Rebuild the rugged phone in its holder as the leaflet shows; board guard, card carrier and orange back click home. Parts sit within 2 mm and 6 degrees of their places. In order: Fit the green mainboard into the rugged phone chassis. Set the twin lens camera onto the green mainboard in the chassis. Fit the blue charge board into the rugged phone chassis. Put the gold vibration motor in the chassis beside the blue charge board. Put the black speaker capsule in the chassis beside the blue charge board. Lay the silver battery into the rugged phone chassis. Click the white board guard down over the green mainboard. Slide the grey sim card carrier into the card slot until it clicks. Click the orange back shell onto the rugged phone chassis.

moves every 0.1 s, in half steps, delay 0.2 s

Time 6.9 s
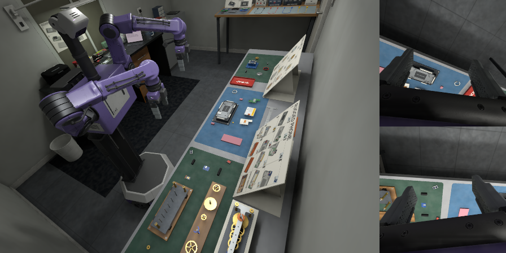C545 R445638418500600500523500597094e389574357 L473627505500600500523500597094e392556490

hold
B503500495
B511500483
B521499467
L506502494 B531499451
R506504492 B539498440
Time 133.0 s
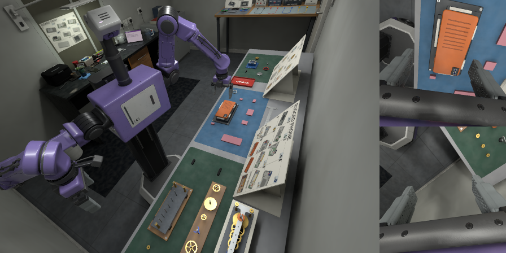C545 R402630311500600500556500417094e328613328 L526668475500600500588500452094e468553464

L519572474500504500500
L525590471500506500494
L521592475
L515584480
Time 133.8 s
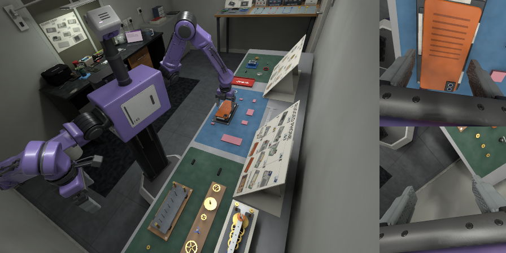C545 R402630311500600500556500417094e328613328 L530688470500600500586500449088e487561464

hold
hold
hold
L500500500500500500481
hold
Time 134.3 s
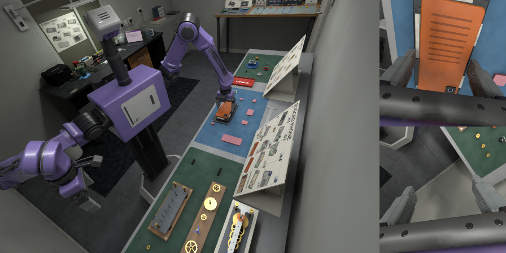C545 R401630311500600500556500417094e328613328 L530691470500600500586500449088e490563463

hold
hold
L500498500
L500484500500500500490
L496468496
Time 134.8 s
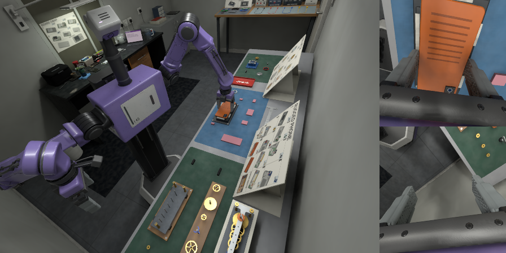C545 R401630311500600500556500417094e328613328 L530691470500600500586500449077e490563463

L481462473
L459464443
L436478410e427484448
L419488384
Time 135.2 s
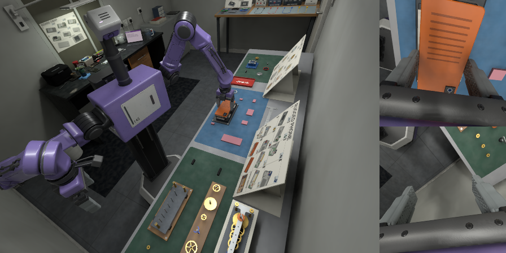C545 R402630311500600500556500417094e328613328 L529687468500600500586500449077e486561463

L409498370500498500500
L403500363
L401502367498498502500
L405504372498498502500e439500466
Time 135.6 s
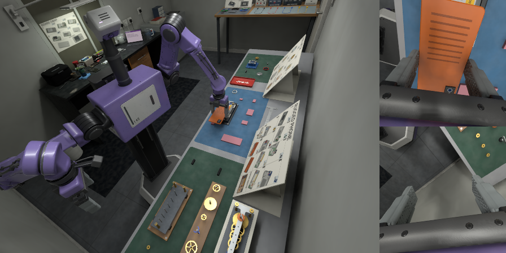C545 R401630311500600500556500417094e329613328 L517685450501600501586500450077e474558453

L413516384e467504475
L429530400e497510478
L450548431e531520477
L473558457e553526477
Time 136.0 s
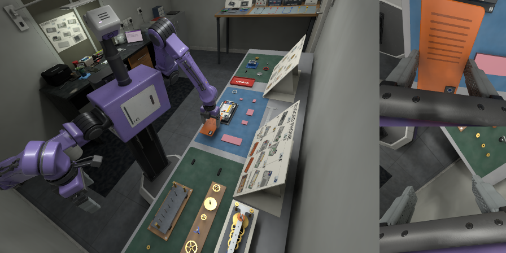C545 R401630311500600500556500417094e329613328 L503686430501600501587500451077e463559446

L487558480
L496548492
L498530498
hold
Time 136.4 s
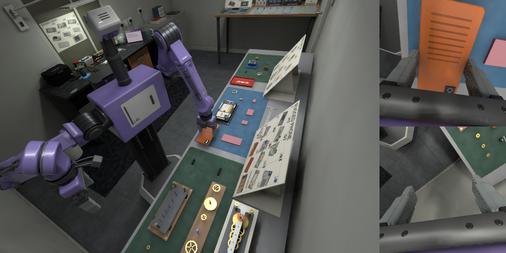C545 R402630311500600500556500417094e328613328 L498694423500600500587500451077e468562442

hold
hold
hold
hold
L502502500
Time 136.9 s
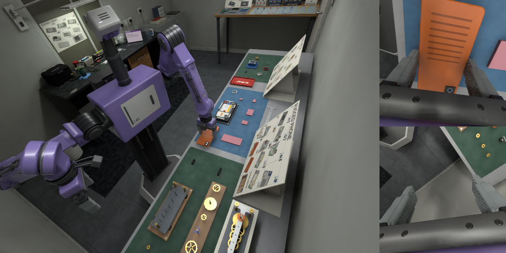C545 R401630311500600500556500417094e328613328 L498697423500600500587500451077e472564441

L504504498
L504506498
L504508498
L502510500
L502510500
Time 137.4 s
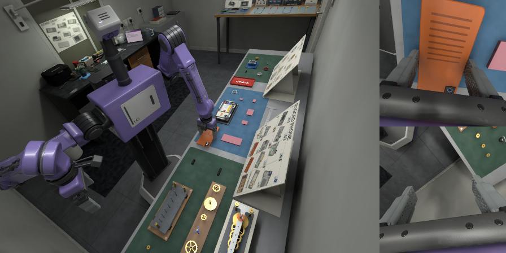C545 R401630311500600500556500417094e328613328 L499698423500600500587500451077e472565440

L500510500
L500510500
hold
hold
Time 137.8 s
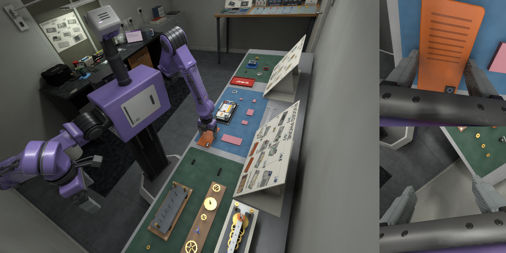C545 R401630311500600500556500417094e328613328 L499699423500600500587500451077e474566439

L500500500
hold
hold
hold
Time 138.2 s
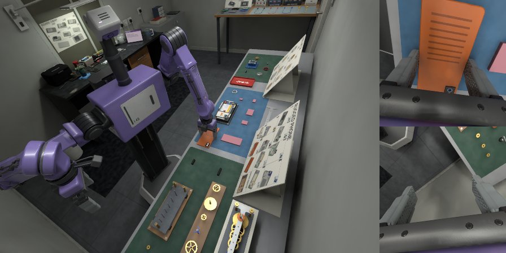C545 R401630311500600500556500417094e328613328 L499699423500600500587500451077e474566439

hold
hold
L500500500500500500510
L500500500500498500509
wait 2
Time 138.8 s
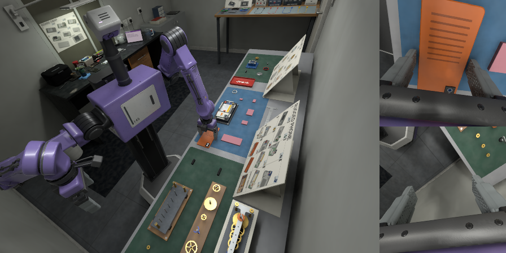C545 R401630311500600500556500417094e328613328 L499699423500600500587500451087e474566439

L500498500500500500500
L500494500
L500484500500500500508
L500464502
L506442510
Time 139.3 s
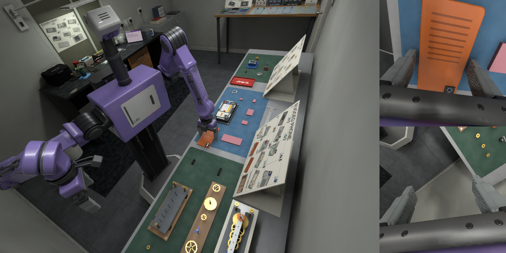C545 R401630311500600500556500417094e328613328 L499699423500600500587500451086e473566439

L519422531
L538418561
L560440594
L573468618e532478571
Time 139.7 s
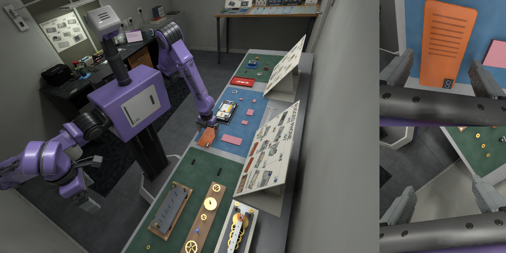C545 R401630311500600500556500417094e328613328 L500692424500600500587500451094e469561444

L577490622e548490561
L571500616e551498553
L562502598e545502545
L548502579e535504535
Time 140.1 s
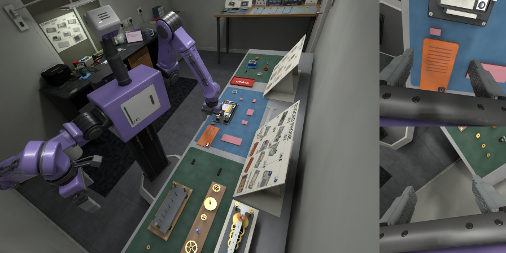C545 R401630311500600500556500417094e328613328 L510684440500600499587500451094e471556456

L536502561e525504525
L525502543
L515502524
hold
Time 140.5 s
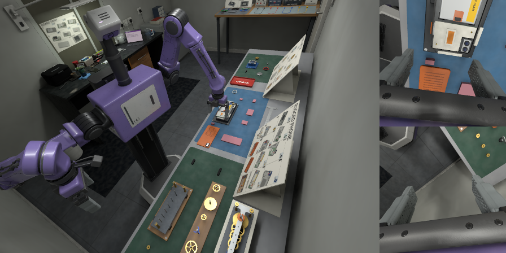C545 R401630311500600500556500417094e328613328 L518684454500600499587500451094e478556464

hold
hold
L502508502500498500500
L504518504500496500500
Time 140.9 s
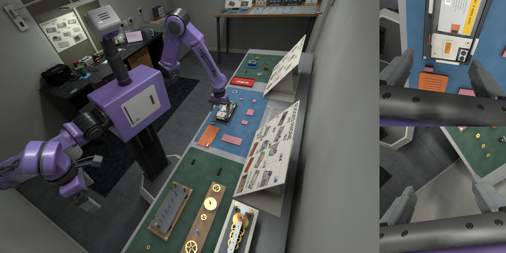C545 R401630311500600500556500417094e328613328 L520684457500600500587500451094e478557465

L504526504
L502528502
L502524500
L500518500
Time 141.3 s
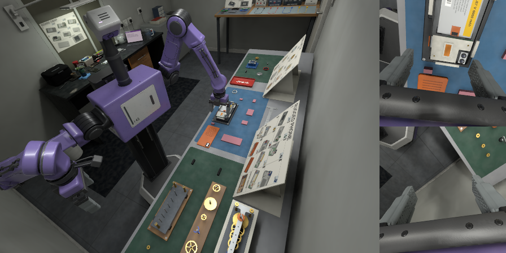C545 R401630311500600500556500417094e328613328 L520686457500600500588500453094e481558464

L500512500
hold
hold
hold
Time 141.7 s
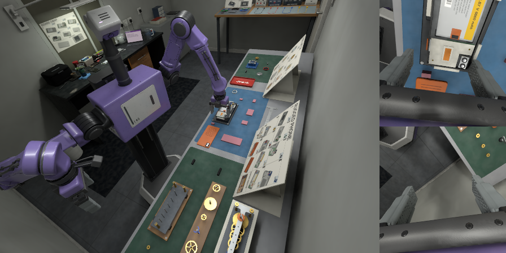C545 R401630311500600500556500417094e328613328 L520690457500600500588500453094e484559464

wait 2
L498504500
L498506500
L498508500
hold
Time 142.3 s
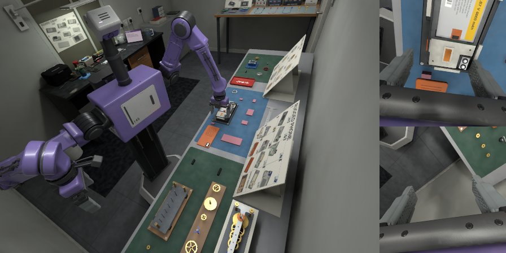C545 R401630311500600500556500417094e328613328 L520690457500600500588500453094e484560464

L498502502
hold
L496500504
hold
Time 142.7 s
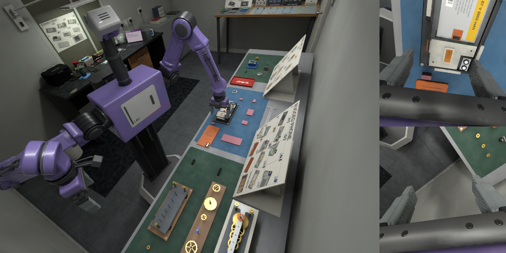C545 R401630311500600500556500417094e328613328 L520691457500600500588500453094e485560463

L496500502
hold
hold
hold
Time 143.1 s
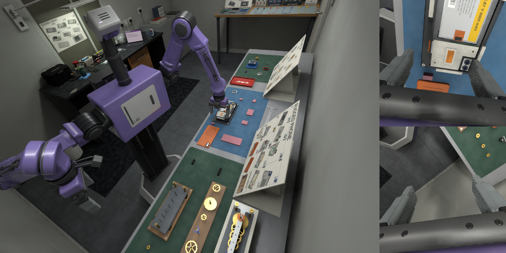C545 R401630311500600500556500417094e328613328 L519691457500600500588500453094e485560464

hold
L502500500
L502498500
L504492498
L502482498
L502470498
L500462500
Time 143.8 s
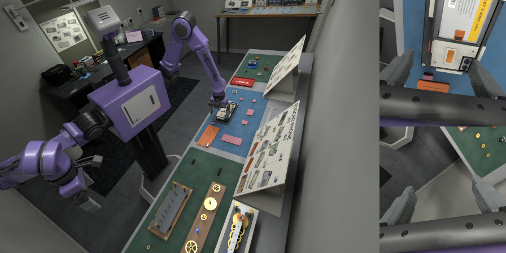C545 R401630311500600500556500417094e328613328 L519691457500600500588500453094e485560464

L500468502
hold
hold
hold
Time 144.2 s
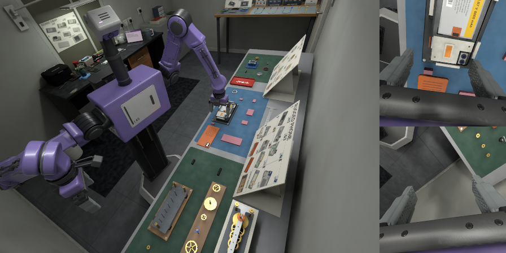C545 R401630311500600500556500417094e328613328 L520686457500600500588500453094e480557465

hold
L490500484
L479498463
L462498435
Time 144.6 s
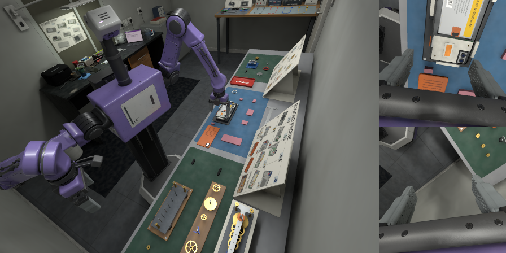C545 R402630311500600500556500417094e328613328 L520685457500600500588500453094e479557465

L448498411e457498449
L435498392e448500441
L429498382e442504436
L429500384e445506443
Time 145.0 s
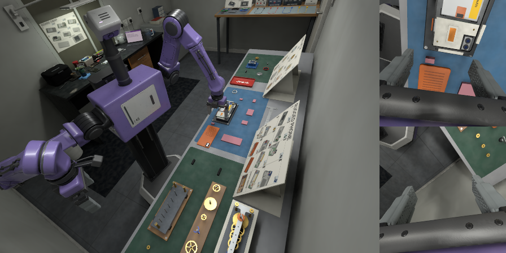C545 R402630311500600500556500417094e329613328 L515685449500600500588500453094e476557460

L435504392e453510449
L446518415e475516453
L460532435e495520458
L477540461e515522464
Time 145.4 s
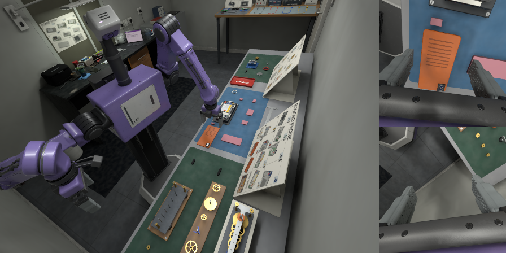C545 R401630311500600500556500417094e328613328 L505685431501600501588500453094e467557450

L489538480
L496526492
L498514498
hold
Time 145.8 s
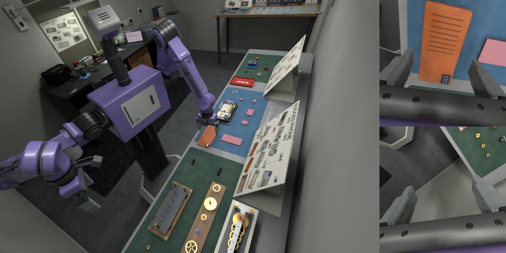C545 R401630311500600500556500417094e328613328 L500690423500600501588500453094e467561444

hold
hold
hold
L498512502500502500496
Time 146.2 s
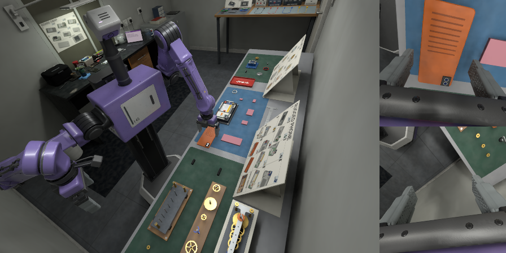C545 R401630311500600500556500417094e328613328 L500692423500600500588500453094e468562443

L496524504500502500493
L494534504
L496536504500502500500
L496532502
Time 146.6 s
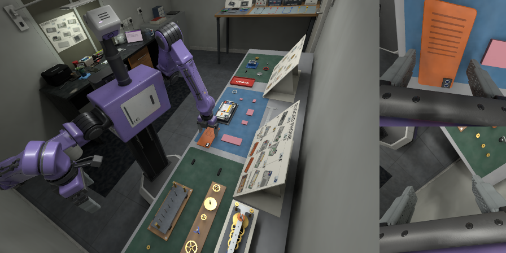C545 R401630311500600500556500417094e328613328 L499694423500600500588500452087e469562443

L498526502
hold
hold
hold
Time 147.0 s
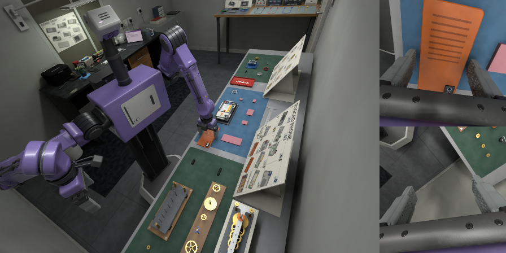C545 R401630311500600500556500417094e328613328 L499699423500600500587500452087e473565440

hold
L500500500500500500482
hold
hold
hold
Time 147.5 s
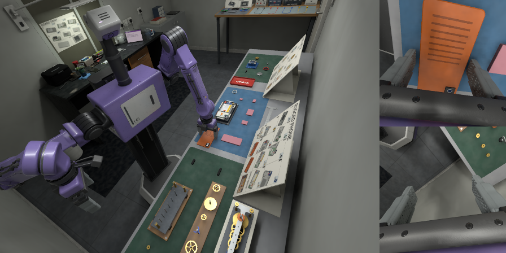C545 R401630311500600500556500417094e328613328 L499699423500600500587500452078e474566440

L500498500
L500482500
L502460502500500500490
L512432514
L525416533
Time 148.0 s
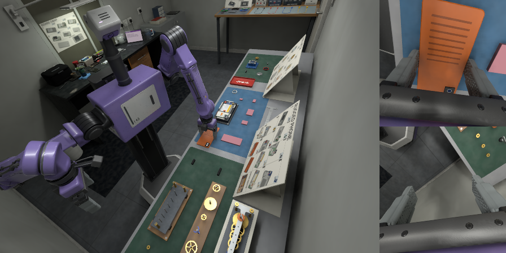C545 R402630311500600500556500417094e328613328 L499698423500600500587500452077e474565440

L550426563e476460565
L574448592
L589474614
L599490625502498500500
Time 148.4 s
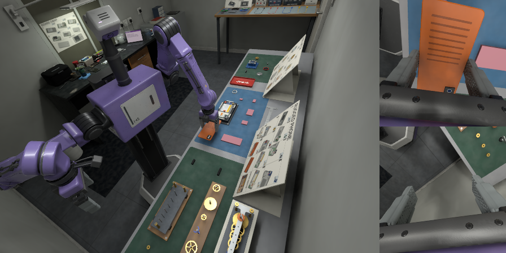C545 R401630311500600500556500417094e328613328 L504686429500600500587500452077e468559448

L599498627
L597500625e565508556
L589502616502498498500e559510552
L581502606e553512547
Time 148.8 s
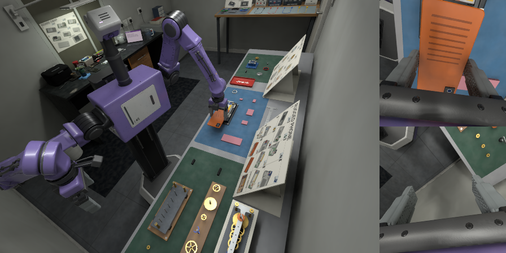C545 R402630311500600500556500417094e328613328 L518684448499600499588500452077e476557459

L570508590e549516539
L556514573502498500500e545518533
L537522549e540520519
L521528527
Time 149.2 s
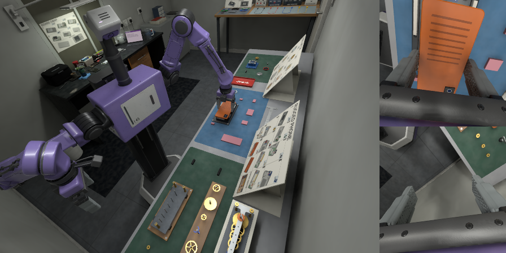C545 R401630311500600500556500417094e328613328 L531685464500600500588500453077e484559468

L510524512
hold
hold
hold
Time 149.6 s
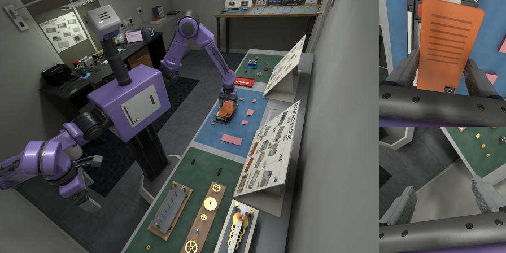C545 R401630311500600500556500417094e328613328 L534688469500600500588500453077e490562470

hold
L498500500
L494500502
L490500504
L486500506
L486500508
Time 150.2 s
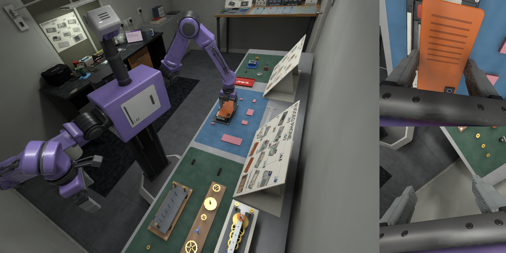C545 R401630311500600500556500417094e328613328 L534689469500600500588500453077e491562470

L486500508
L488500508
L490502506
hold
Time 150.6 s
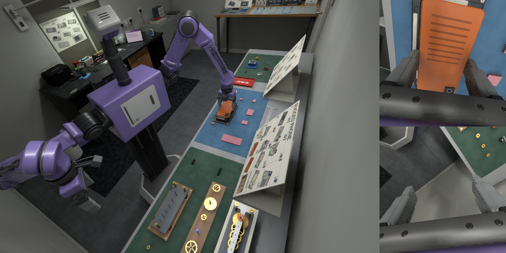C545 R401630311500600500556500417094e328613328 L532689470500600500588500453077e490561471

L498504502
L500508500
L500510500
L500510500498500498500
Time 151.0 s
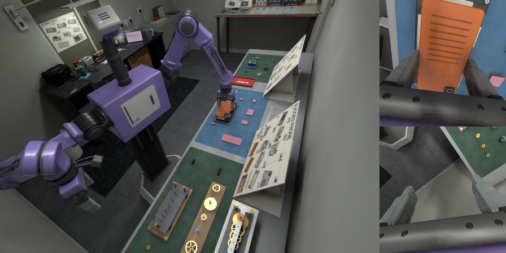C545 R401630311500600500556500417094e328613328 L531689470500600500588500453077e490561472

L500510500
L500512500
L500512500500500500500
L500514500
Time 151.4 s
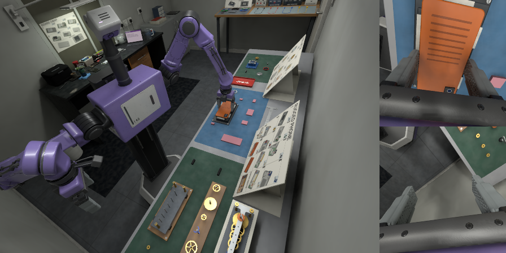C545 R401630311500600500556500417094e328613328 L531691470500600500588500453077e491562472

L500518500
L500522502
L500524502
L500526502
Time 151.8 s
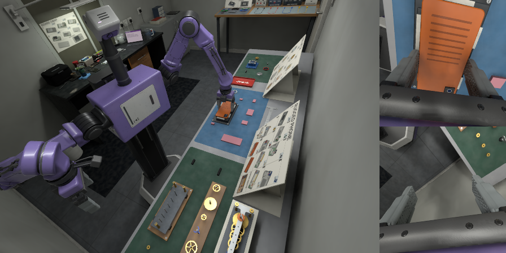C545 R401630311500600500556500417094e328613328 L531691470501600500588499453077e491562472

L500530502
L500534502
L504504502
hold
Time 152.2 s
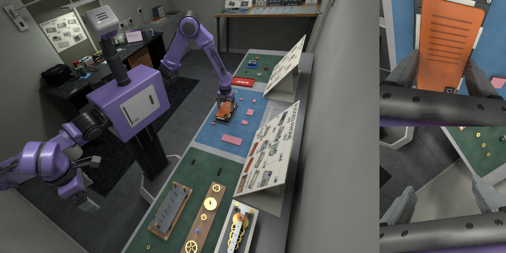C545 R400630311500600500556499417094e328613328 L531691470501600500588499453077e492562472

hold
hold
hold
hold
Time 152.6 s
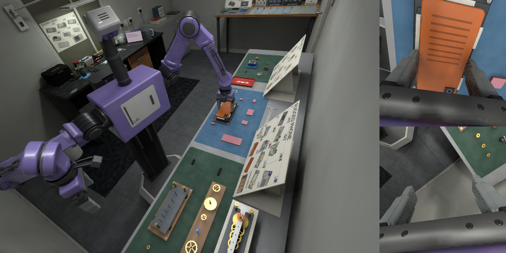C545 R401630311500600500556500417094e328613328 L531691470501600500588499453077e491562472

L502502500500500500500
hold
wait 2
L502502502500500500510
L502502502500500500509
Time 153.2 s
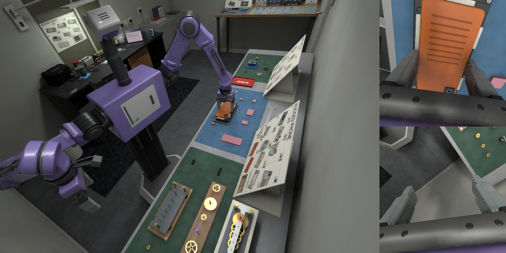C545 R401630311500600500556500417094e328613328 L531691470501600500588499453077e491562472

hold
L500496500
L498492500500500502508
L498474500
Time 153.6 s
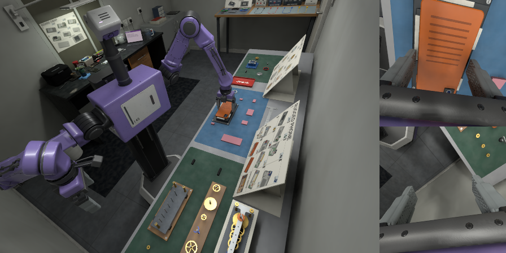C545 R402630311500600500556500417094e329613328 L531692470501600500588499453086e491562472

L498456502
L490432508
L480416517
L469416527e410460512
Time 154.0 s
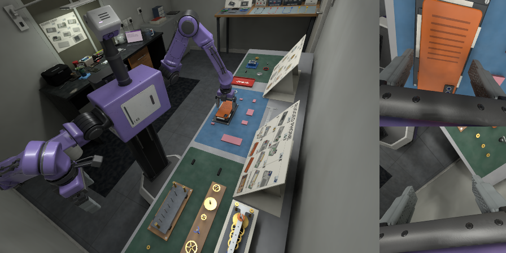C545 R402630311500600500556500417094e328613328 L531688470500600500588500453094e489561473

L465426533e412466502
L465444531e426478482
L471460525e443486471
L482476516e463494471
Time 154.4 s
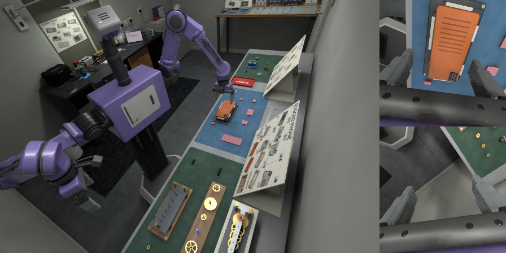C545 R401630311500600500556500417094e329613328 L527676474501600500588499453094e476554474

hold
hold
hold
hold
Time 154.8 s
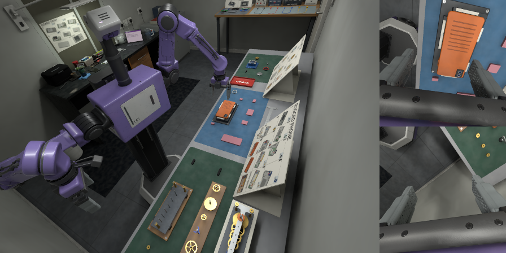C545 R401630311500600500556500417094e329613328 L523671477500600500588499453094e468552470

hold
hold
hold
hold
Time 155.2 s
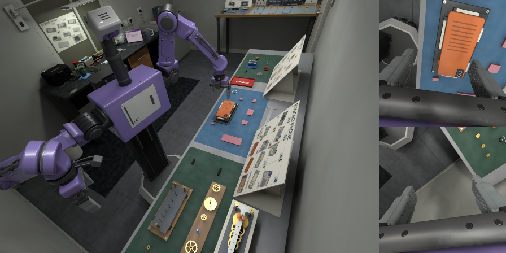C545 R401630311500600500556500417094e329613328 L523670477500600500588500453094e468552470

hold
hold
hold
hold
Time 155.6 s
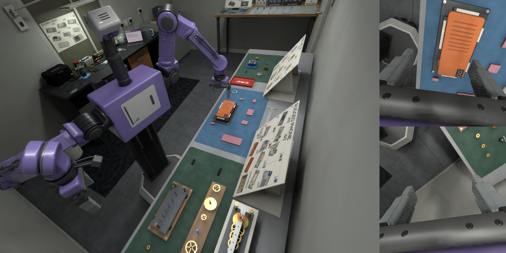C545 R401630311500600500556500417094e329613328 L523670477500600500588500453094e468552470

done
